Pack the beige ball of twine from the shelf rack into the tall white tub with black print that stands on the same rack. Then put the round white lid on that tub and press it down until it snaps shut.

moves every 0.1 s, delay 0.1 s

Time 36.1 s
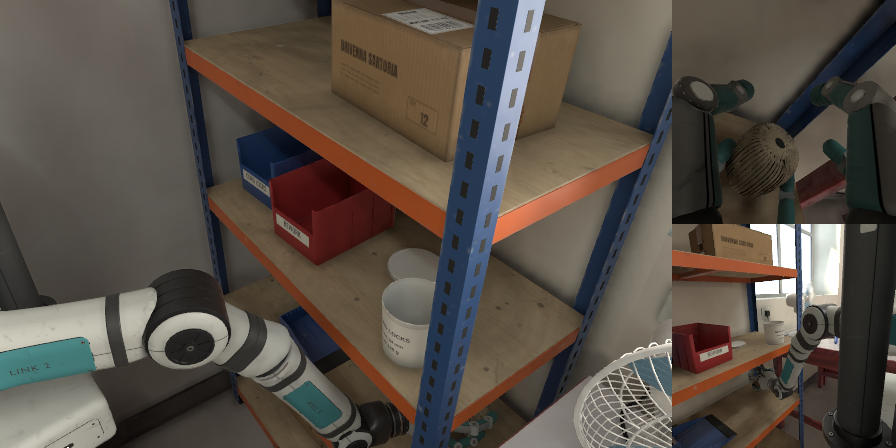C535 R565713407594511532528530409097t500443647i550484646m531542647r468551647l445478647e452622369

Rr497495500l500505500
Rt500502500i499500500m499500500r498497500l499504500
Rt500503500i494502500m496495500r501494500l504504500
Rt500507499i489503499m493490499r505489499l511506499
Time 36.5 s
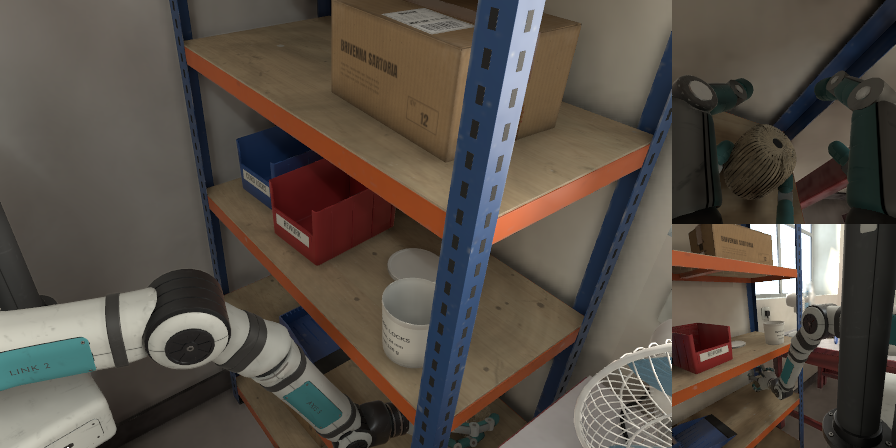C535 R565713407594511532528530409102t500442647i554482647m533546647r464552647l441479647e452622369

Rt500510499i485505498m491487498r509484499l517508499
Rt500505499i492502499m495493499r506488499l512507499
Rt500498501i506498501m504505501r501493500l504505500
Rt500500501i501500501m501501501r496495500l500506500
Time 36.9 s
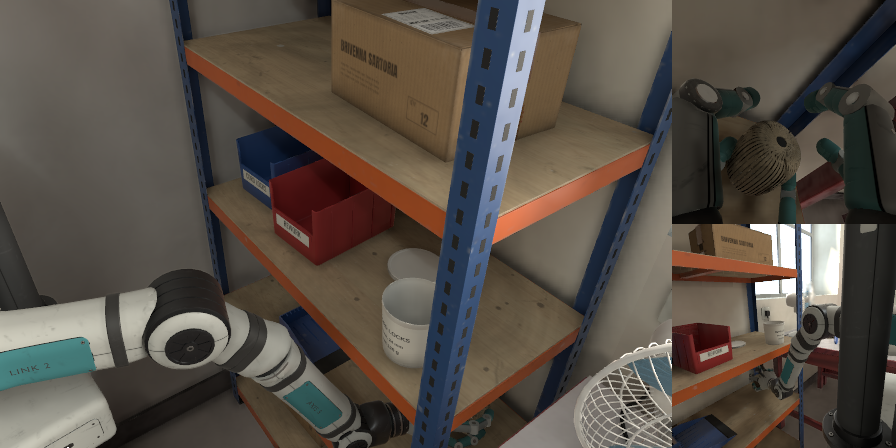C535 R565713407594511532528530409084t500451646i542486645m526535645r471549646l448477646e452622369

Rt500500501i505499501m503504501r501491500l506507500
Ri499500500m499500500r496496500l499506500
Rt500501500i499500500m499499500r497496500l500505500
Rt500505499i493502499m496494499r500491500l505507500
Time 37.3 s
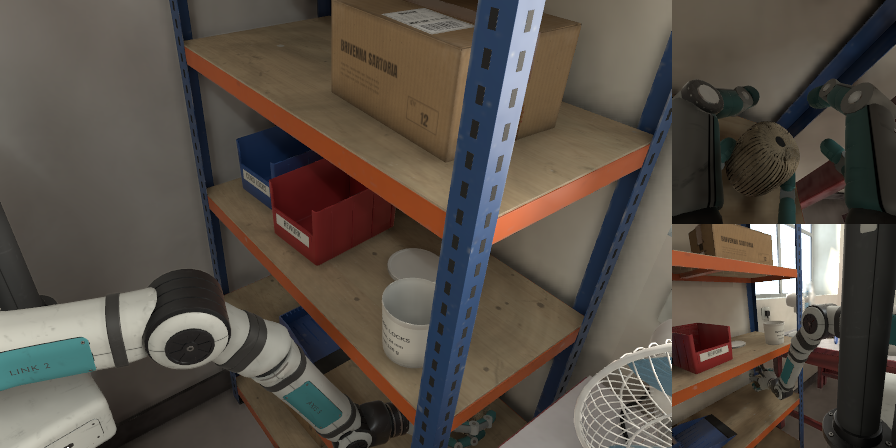C535 R565713407594511532528530409089t500450647i546485646m528539646r469550647l445478647e452622369

Rt500509499i488504498m493490498r506486499l513508499
Rt500511497i485505496m491487496r509482497l518510497
hold
Rt500498501i503499502m502502502r495495500l499506500
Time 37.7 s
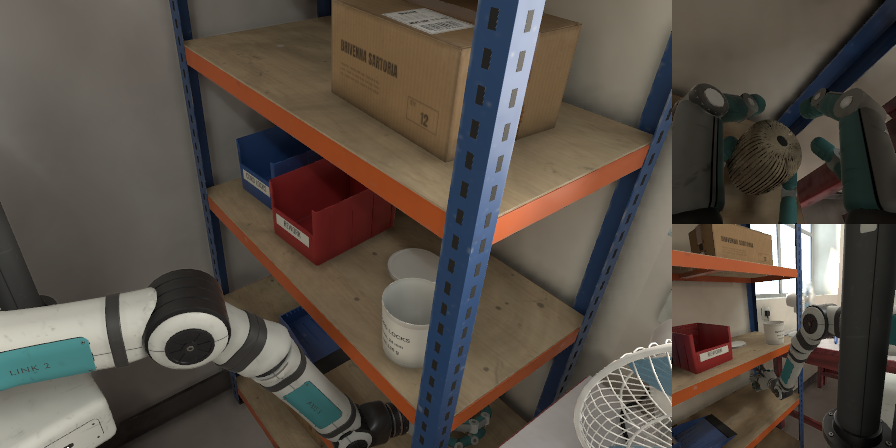C535 R565713407594511532528530409070t500460645i533489644m520528644r475548646l451477646e452622369

Rt500494503i511496504m507510504r499488501l507510501
Rt500497502i508497503m505507503r494494501l499508501
Rt500502500i496501500m498497500r499490500l505508500
Rt500507498i488504497m492489497r503485498l511510498
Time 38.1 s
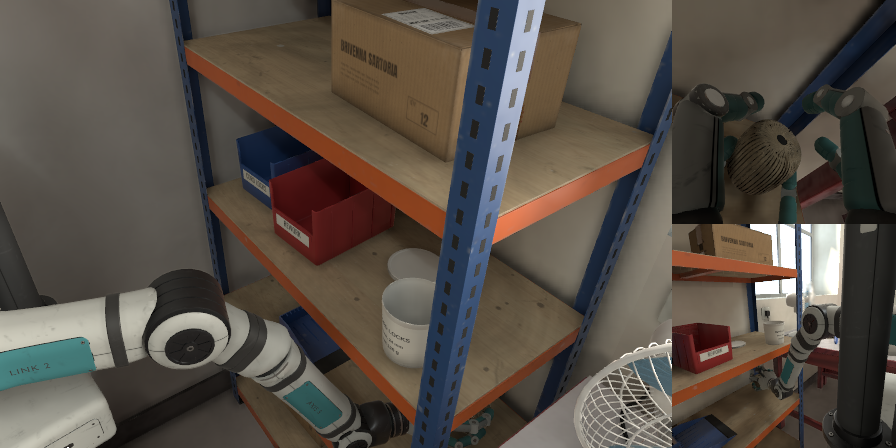C535 R565713407594511532528530409078t500457647i539487647m525534647r472549647l448477647e452622369

Rt500510497i483506495m489486495r507480497l518512497
Rl518512496
Ri494502498l515513497
Rt500495503i507498504m504506504r494493501l499510501
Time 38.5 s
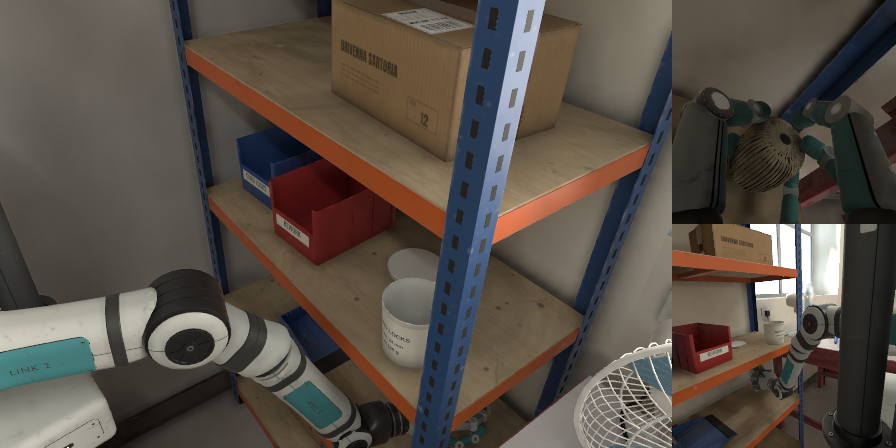C535 R565713407594511532528530409057t500467644i523492642m514520642r478547646l455475646e452622369

Rt500498502i504499503m503503503r496489500l502511500
Rt500503500i497501500m499498500r500484498l509513498
Rt500507497i490503496m495492496r504480496l515513496
Rt500495501i511496502m507509502r502483500l512512500
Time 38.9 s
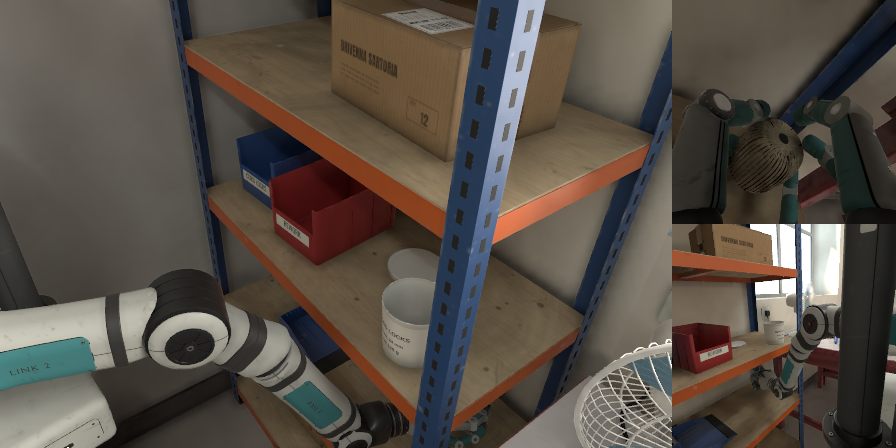C535 R565713407594511532528530409058t500467645i524492644m515521644r476547647l453476646e452622369

Rr501481500l512515500
Rr500479499l513517500
Rt500498501r500477498l515519498
Rr500475496l516521496
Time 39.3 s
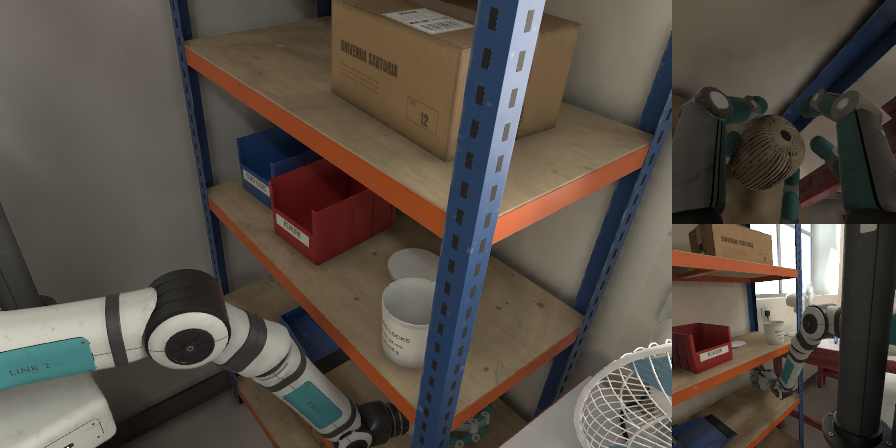C535 R565713407594511532528530409069t500461646i536488647m522530646r479546648l455475648e452622369

Ri501500500r500473495l517523495
Rr500470494l518524494
R495497498r500468493l519526493
R487495494r500466493l520527492
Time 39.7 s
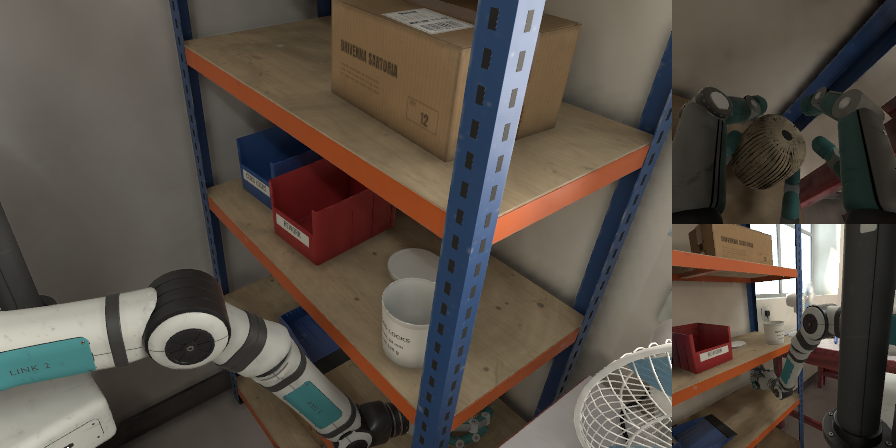C535 R565713407594511532528530409069t500461647i537488647m523531647r480546648l457475648e452622369

R477492488500501500500m500501500r500464492l521529491
R467488483r499463491l521531490
R460485479500501501500r499461489l522532489
R456484477r498459488l523534488
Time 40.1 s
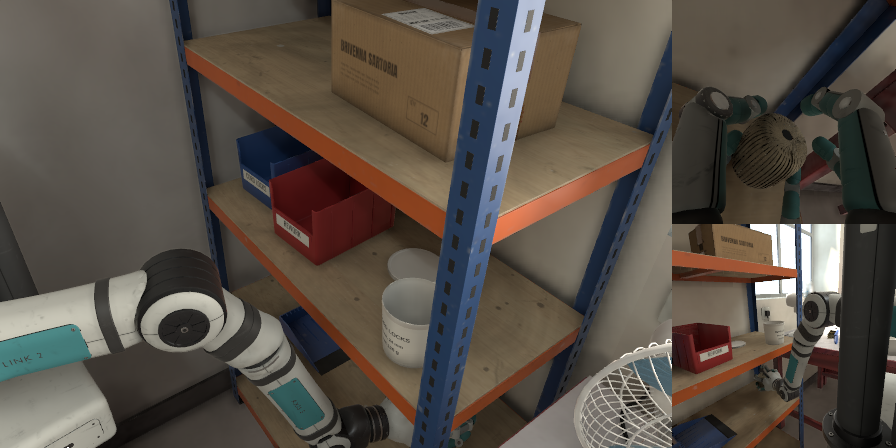C535 R554710401594511531527530409069t500461647i537488647m523532647r481545648l458475648e452613368

R454483476499501501500r498458487l524535487
R454482475499501501500r498456486l524537486
R456480475500502501500r497455486l525538485
R456479475500502502500r496453485l525539484
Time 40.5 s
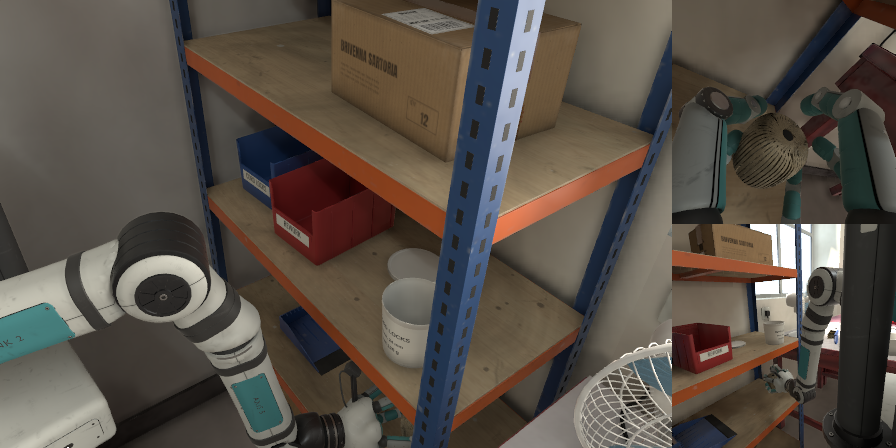C535 R537704392594513530525530408068t500461647i537488647m523532647r483545647l459475647e450598365

R458476475499502502500r494452484l525540484
R460472475499502503500r492451483l526541483
R462469477500502503500r488450483l526542482
R464465478500502503500r484450484l526543481
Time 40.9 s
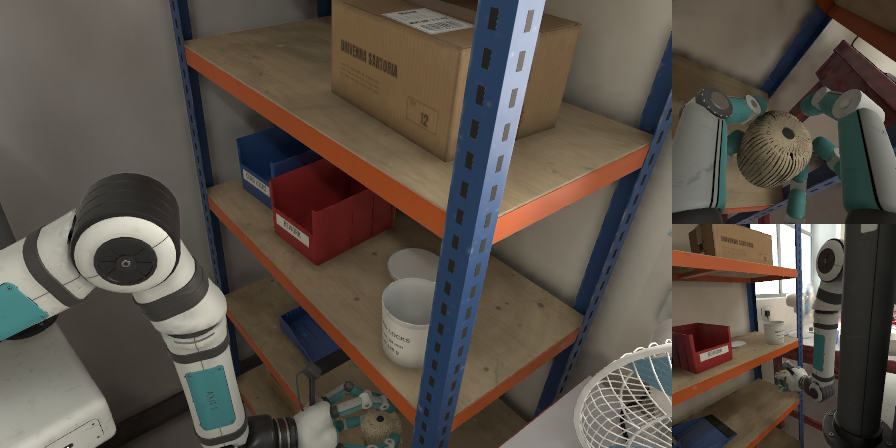C535 R519694382595518527521530407065t500461647i537488647m523532647r492543644l461476647e445583361

R469460480500502502500r479451486l526544481
R475454484500502501500r475453488l527544480
R481450488500501501500r474455488l528544479
R487447492r473456489l529544478
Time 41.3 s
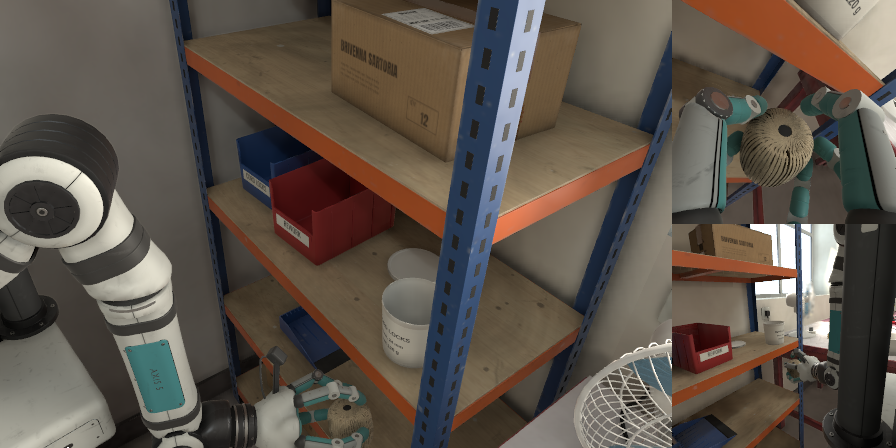C535 R506678373595521525517531406062t500461647i537488647m523532647r500539642l460477647e434564355

R491446496499499500500r472456490l530544478
R495446499r471457491
R499445501500499500500r470458491l530544477
R501445503500498500500r470458491
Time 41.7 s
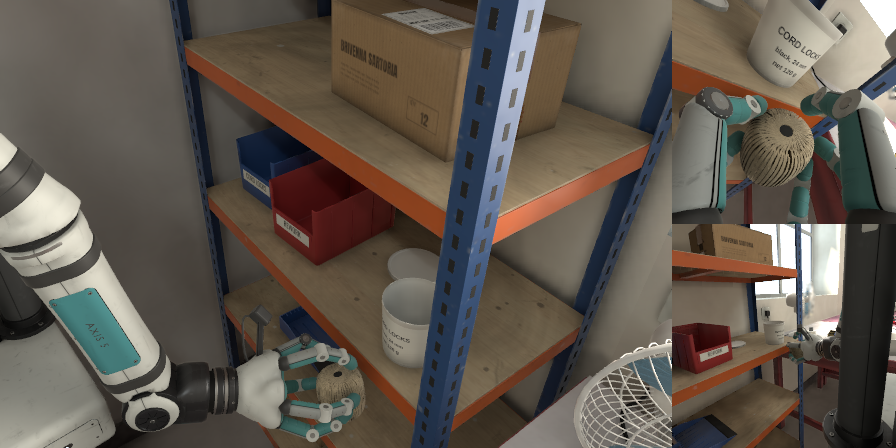C535 R502653371594522525518530406063t500461647i537488647m523532647r499540643l461478647e412545349

R502446504500498500500r469458491
R504446505500498499500
R508446508500496499500r471456491l527543478
R512448510500495498500r472454491
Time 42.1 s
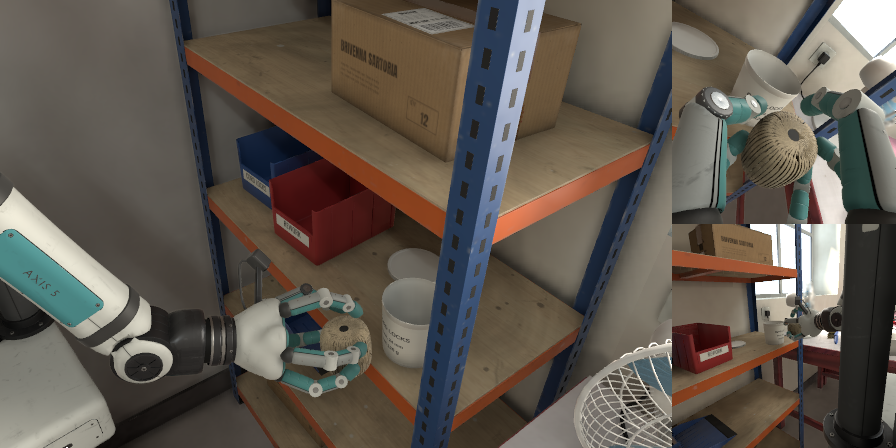C535 R503630373593522528521530407068t500461647i537488647m523533647r495546644l465479646e388535344

R519454513501495497500m500499500
R528465519502493496500m500498500
R536479522502491495500r475450490
R539494522502491495500m499497499r475449489l521542480
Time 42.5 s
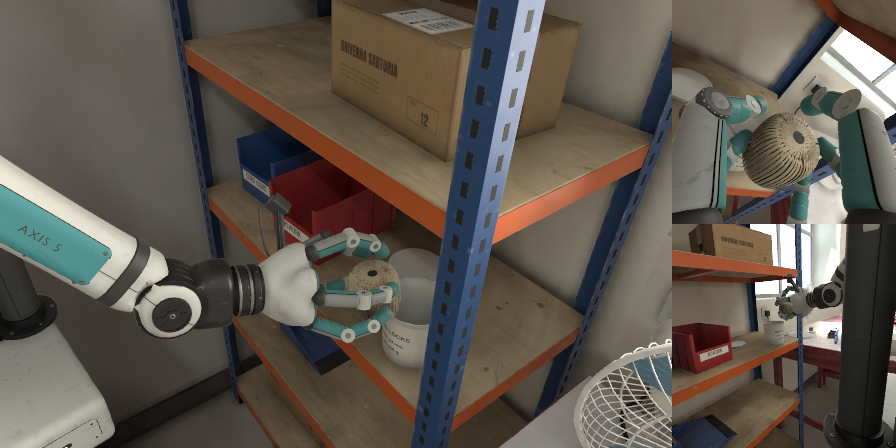C535 R511613379592518536529530409071t500461647i537488647m524534647r493549644l468480645e380533343

R535504518502492496500m498496499r476449489
R525508512502494498500r477448488l520542480
R514507507501496499500m498496499l519542481
R505503503m498495499r478447487
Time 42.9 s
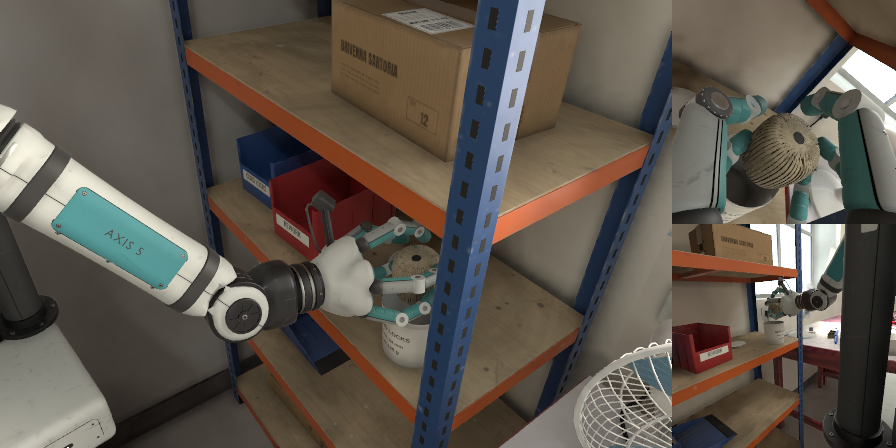C535 R527614388587513547541531414071t500461647i537488647m524534647r493549645l468480645e396537346

hold
Rr479446487l518541482
Rm497495498r479446486
R500499500t500498500i503499500m498497499r478448487l515541484
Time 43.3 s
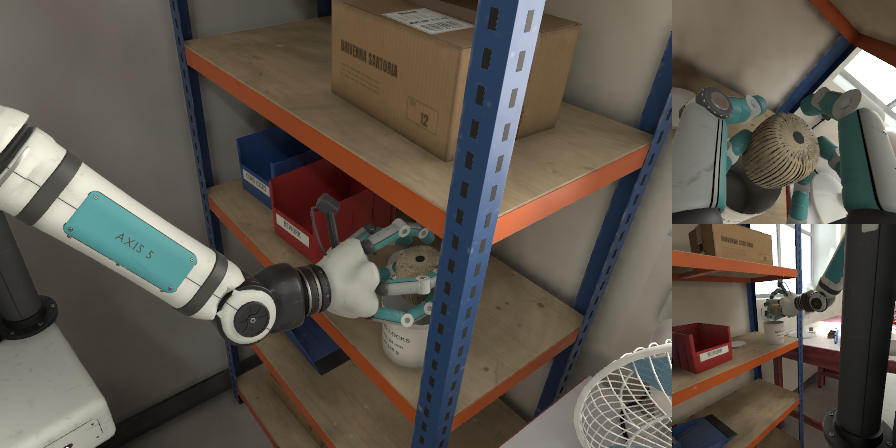C535 R528615389587512548542531415070t500461647i537488647m524533647r493548644l468480645e399538346

Rm498498499l514541484
R501499501t500498500m499499499r477448486l514541484
R501499501t500496500i503499500m500502499r476450487l511540485
R501500501t500498500i502500500m500502499r476450487l512541485
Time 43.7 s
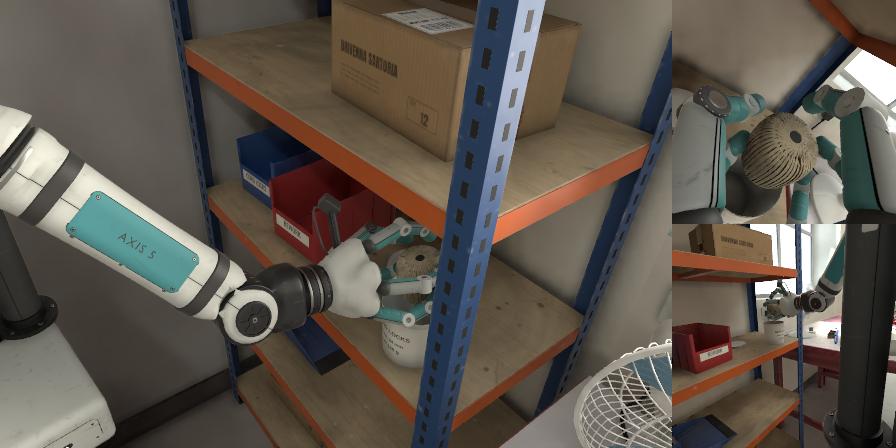C535 R528615389587512548542531415069t500459647i540487647m524531646r494547644l466479646e399538346

R501500501t500495500i504499500m503505500r473454489l510540487
R501499501t500499500i502499500r473454489l514539486
Rt500496500i504498500m504505501r470457491l514536487
Rt500496500i504498500m504505501r468460493l517533487
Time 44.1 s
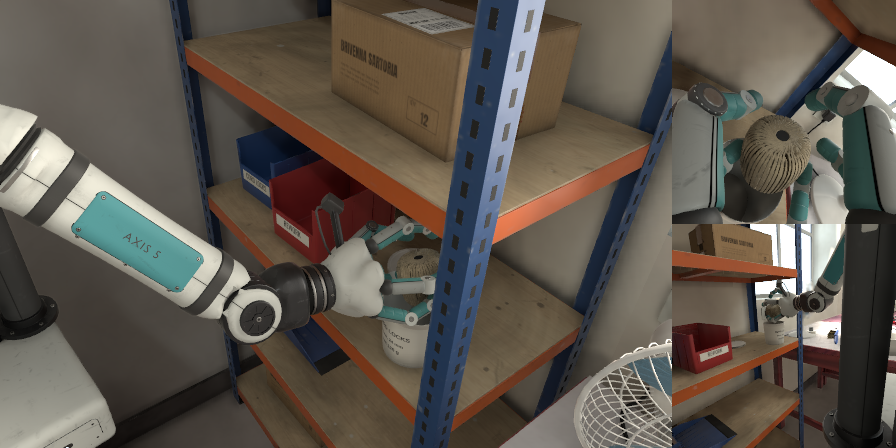C535 R529615389587512548542531415073t500454647i543486647m526536646r496544642l450487647e400539346

Ri504499500r465463494l523531486
Rr463466495l528527487
Rr461469496l532523487
Rt500497500i503499500m501502500r458472498l534521488
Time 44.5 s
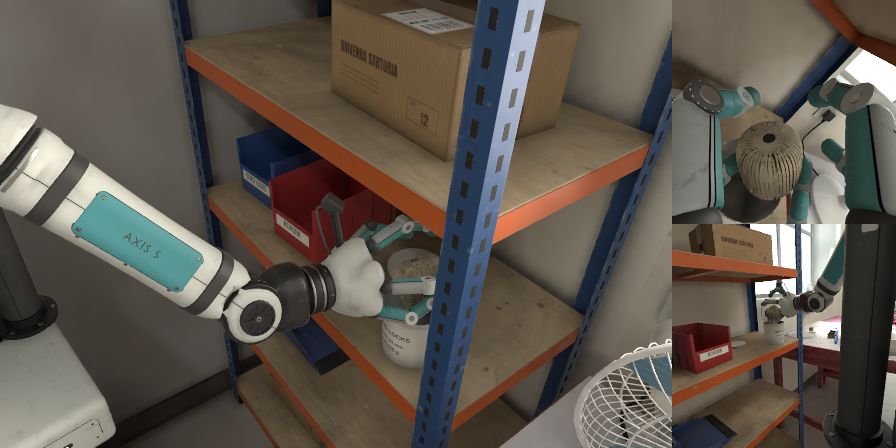C535 R529615389587512548542531415078t500451647i547485647m529540647r497543641l439497645e400539346

Rm502503500r457474498l534519488
Rr456474498l536518488
Rr458472498l537516488
Rt500497500i503499500m501502500r459470498l533516489
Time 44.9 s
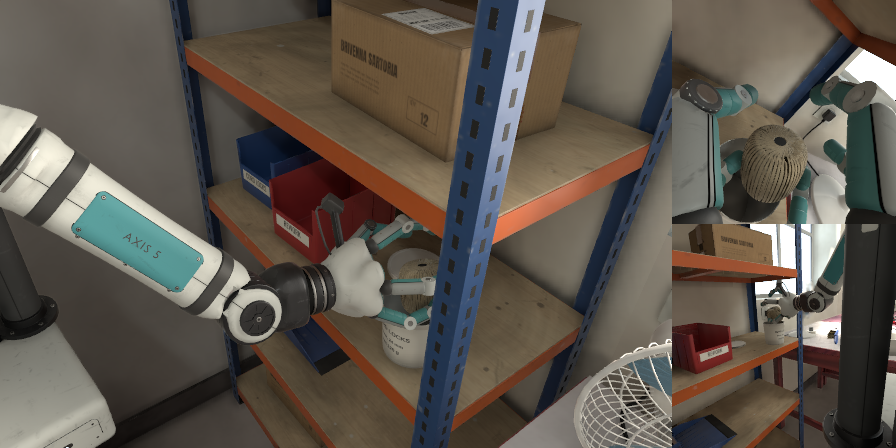C535 R529615389587512548542531415092t500448647i549484647m531542647r486556643l445494645e400539346

Ri503499500m502502500r463466497l527517490
Rt500497500m501502500r472462496l521517491
Rr487460495l512518494
Rt500497500i503499500m502503500r499461495l498517498
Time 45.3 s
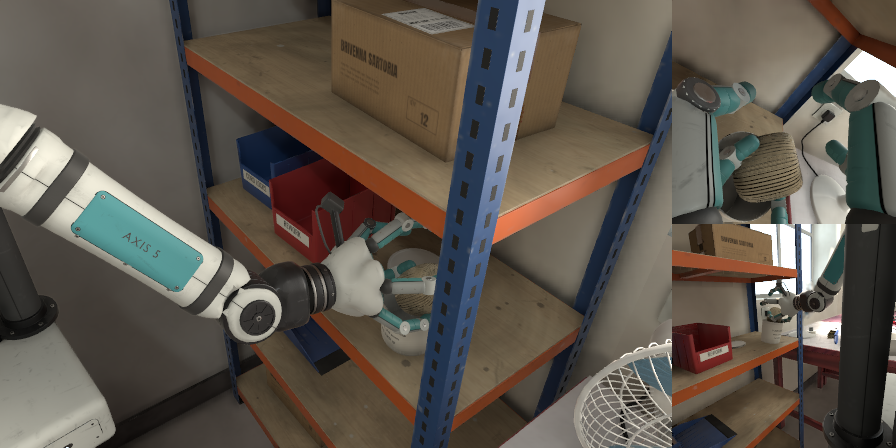C535 R529614389587512548542530415109t500445647i552483647m532544647r445556644l473487641e400539346

Rt500497500i503499500r508462496l487515502
Ri503499500r516462497l481514504
Rr523461497l477513504
Rt500497500i503499500m502502500r527461497l474514503
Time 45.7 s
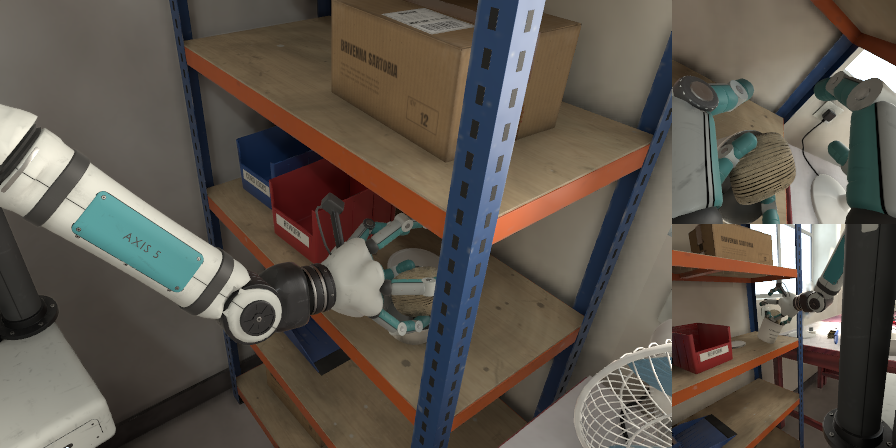C535 R529615389587512548542531415115t500442647i555482647m534547647r437552642l466482644e400539346

Ri503499500m502503500r527461496l476515501
Rr527462494l480519499
Rr523464492l489523498
Rt500497500i503499500m502503500r512472493l498526498
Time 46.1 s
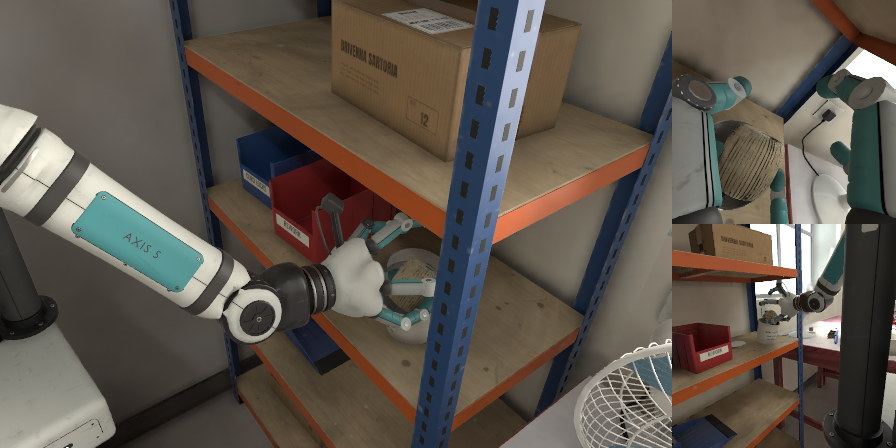C535 R529615389587512548542531415103t500440647i557481647m536549647r459542646l433473646e400539346

Ri503499500r503483495l508527498
Rr495494500l516524499
Rt500499500r488502503l523520500
Rt500498500i502499500m501501500r483507504l525517500
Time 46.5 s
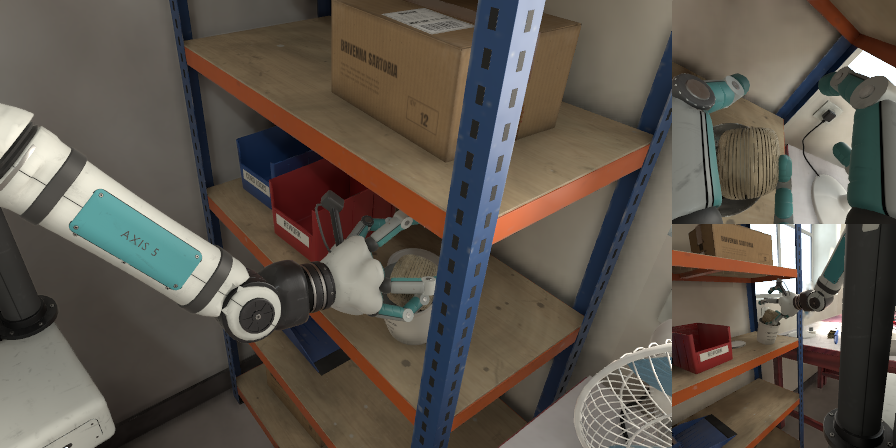C535 R529614389587512548542532415090t500437647i560481647m537551647r481527642l419485643e400538346

Rt500497500i503499500m502502500r478510504l525516500
Rr475510503l525514500
Rr475509501l525514500
Rr478504499l523513499
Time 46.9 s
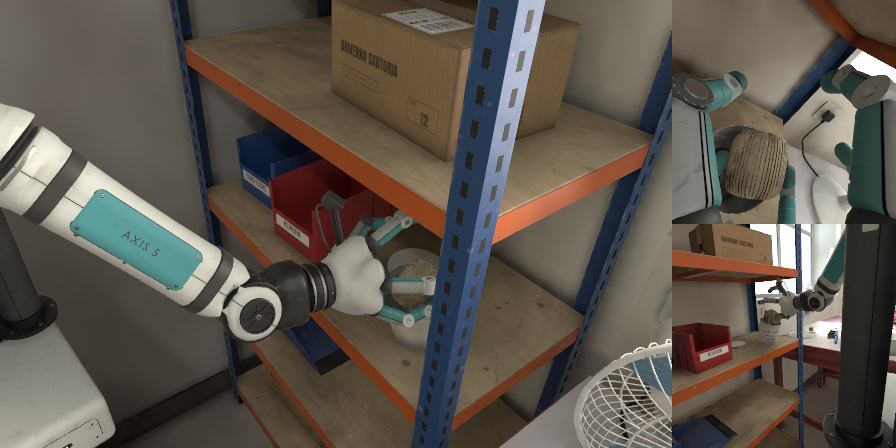C535 R529614389587512548542531415111t500434647i562480647m539553647r468551647l432486646e400539346

Rr483496498l518512498
R499499499500500499500t500497500i503499500m501502500r489491499l511510499
Rm502503500l504509500
R499500500r496487501l500507500
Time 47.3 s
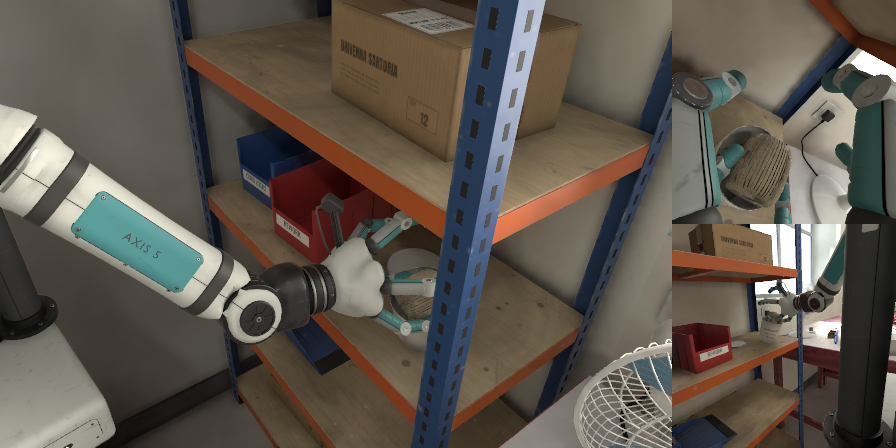C535 R529615389587512548543530415127t500433647i564479647m540554647r451563645l446488646e400539346

Rr499485501l497506500
Rr501484502l495505500
Rr502483501l495504499
Rt500498500i502499500m501502500l494503499
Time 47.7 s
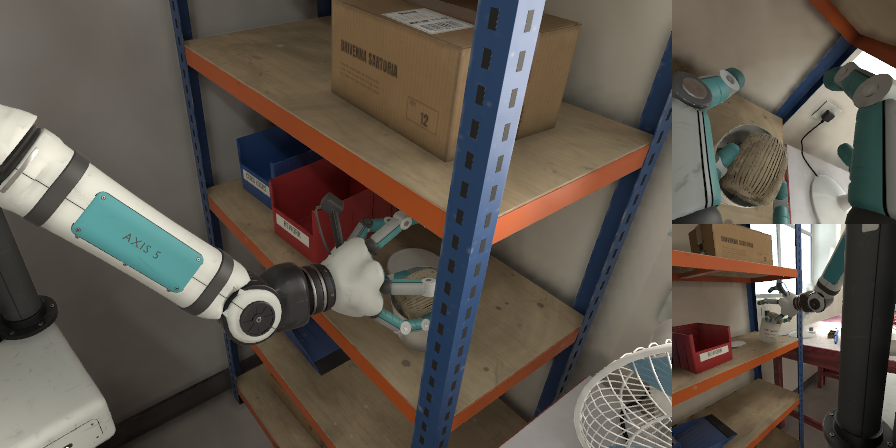C535 R529615389587512548543530415127t500431647i565479647m541556647r451560645l442485648e400539346

Rt500497500i503499500r501487501l493502499
Rm501502500r503491501l493503500
Rr503493501
Rr503495501l496505500
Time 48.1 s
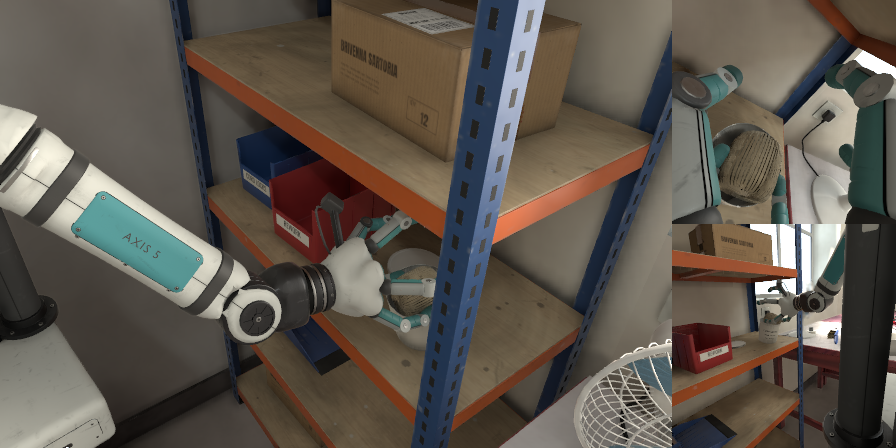C535 R529615389587512548542531415125t500429647i568478647m542558647r453552647l433479647e400539346

Rr503497501l497505499
Rt500498500i502500500m501501500r502499501l497504499
Rr499499500
Rr499500500
